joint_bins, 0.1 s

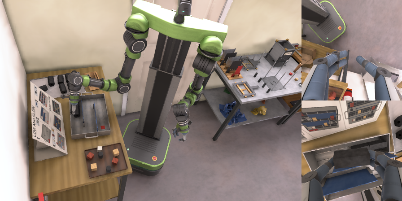R joints 50 3 117 30 -103 115, 366 -514 145, -8 -15 -99, -91 -40 13, 73, tips 0 -45 145, 12 45 147, -12 45 146. L joints -14 -21 140 -36 -97 -128, 340 222 156, 0 0 -100, 64 77 0, 21, tips 0 20 146, 12 -18 146, -12 -19 147. Torso joints 708. Base. Camera 1253 71 1484, -65 -6 -76, -27 95 16

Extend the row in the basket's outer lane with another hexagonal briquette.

124 125 122 127 136 124 118 128 128 128 128 128 128 128 128 128 128 128 128 128 128 128 42 128 128 128 128 128 128 128 128 128 128 128 128 128
